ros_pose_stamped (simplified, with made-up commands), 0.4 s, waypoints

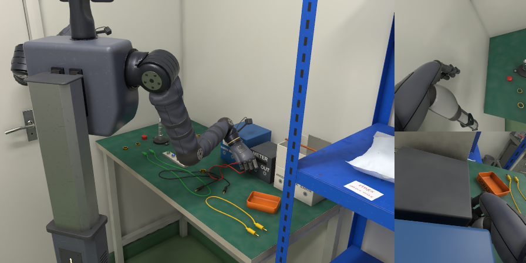R 449 -469 29, 22 -28 -93, -77 -63 1, 0, tips 9 39 104, 19 59 107, 7 45 63, -10 43 56, -22 42 51. L 557 255 405, 0 0 -100, -100 0 0, 96, tips 15 12 123, 21 -106 124, 4 -106 125, -13 -107 122, -28 -104 102. Base. Camera -916 -642 785, 88 27 -39, 29 -96 0
right_pose: {position: {x: 0.4487, y: -0.4689, z: 0.0287}, orientation: {x: 0.889, y: -0.420, z: 0.163, w: 0.083}}
right_gripper: {position: 0.0000}
right_thumb: {thumb_x: 0.0095, thumb_y: 0.0393, thumb_z: 0.1036}
right_index: {index_x: 0.0186, index_y: 0.0587, index_z: 0.1068}
right_middle: {middle_x: 0.0067, middle_y: 0.0449, middle_z: 0.0630}
right_ring: {ring_x: -0.0100, ring_y: 0.0426, ring_z: 0.0560}
right_little: {little_x: -0.0217, little_y: 0.0421, little_z: 0.0511}
left_pose: {position: {x: 0.5571, y: 0.2549, z: 0.4045}, orientation: {x: -0.707, y: 0.707, z: -0.002, w: 0.000}}
left_gripper: {position: 0.0960}
left_thumb: {thumb_x: 0.0150, thumb_y: 0.0120, thumb_z: 0.1231}
left_index: {index_x: 0.0211, index_y: -0.1057, index_z: 0.1242}
left_middle: {middle_x: 0.0040, middle_y: -0.1062, middle_z: 0.1253}
left_ring: {ring_x: -0.0126, ring_y: -0.1069, ring_z: 0.1215}
left_little: {little_x: -0.0281, little_y: -0.1044, little_z: 0.1022}
base: {forward: 0.0000, left: 0.0000, turn_left: 0.000}

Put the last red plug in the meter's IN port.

right_pose: {position: {x: 0.4620, y: -0.4787, z: 0.0298}, orientation: {x: 0.883, y: -0.432, z: 0.162, w: 0.085}}
right_thumb: {thumb_x: 0.0209, thumb_y: 0.0569, thumb_z: 0.0931}
right_index: {index_x: 0.0224, index_y: 0.0396, index_z: 0.0946}
right_middle: {middle_x: 0.0067, middle_y: 0.0450, middle_z: 0.0631}
right_ring: {ring_x: -0.0106, ring_y: 0.0421, ring_z: 0.0565}
right_little: {little_x: -0.0212, little_y: 0.0419, little_z: 0.0510}
left_pose: {position: {x: 0.5605, y: 0.2523, z: 0.4035}, orientation: {x: -0.707, y: 0.707, z: 0.000, w: 0.000}}
base: {forward: 0.0002, left: 0.0000, turn_left: 0.001}
